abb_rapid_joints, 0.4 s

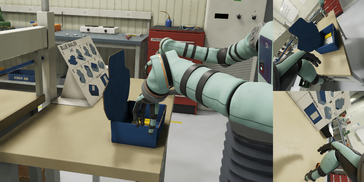R joints 28 62 -6 81 59 -84 42, 538 -568 877, -11 -26 -96, 95 -32 -2, 72, tips 13 -3 105, 18 81 106, 4 82 105. L joints 28 81 -19 122 106 -67 10, 430 269 942, 1 0 -100, -64 77 0, 40, tips 12 -13 105, 18 -66 105, 3 -66 105. Torso joints 231. Base. Camera 317 976 1255, 19 -94 -29, -98 -21 4
T_ROB_R: MoveAbsJ [28.4,61.5,-6.1,80.5,58.8,-83.8,42.4], vmax, fine, tool0;
T_ROB_R: g_MoveTo 71.6;
T_ROB_R: Set_thumb [12.8,-2.8,104.7];
T_ROB_R: Set_index [18.1,81.4,105.7];
T_ROB_R: Set_middle [3.5,81.6,105.3];
T_ROB_L: MoveAbsJ [27.8,80.7,-19.3,122.4,105.9,-66.6,9.6], vmax, fine, tool0;
T_ROB_L: g_MoveTo 40.0;
T_ROB_L: Set_thumb [12.4,-13.2,104.8];
T_ROB_L: Set_index [18.0,-65.8,105.2];
T_ROB_L: Set_middle [3.1,-65.6,105.3];
Set_torso [231.0];
Set_base [0.0,0.0,0.0];

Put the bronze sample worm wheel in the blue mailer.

T_ROB_R: MoveAbsJ [40.5,59.8,-9.4,49.3,52.3,-66.3,23.2], vmax, fine, tool0;
T_ROB_R: g_MoveTo 74.8;
T_ROB_R: Set_thumb [12.8,-4.4,104.6];
T_ROB_R: Set_index [18.1,83.0,105.7];
T_ROB_R: Set_middle [3.5,83.3,105.3];
T_ROB_L: g_MoveTo 40.2;
T_ROB_L: Set_thumb [12.5,-12.7,104.9];
T_ROB_L: Set_index [18.0,-65.2,105.9];
T_ROB_L: Set_middle [3.2,-65.7,105.3];
Set_base [0.2,0.2,0.0];
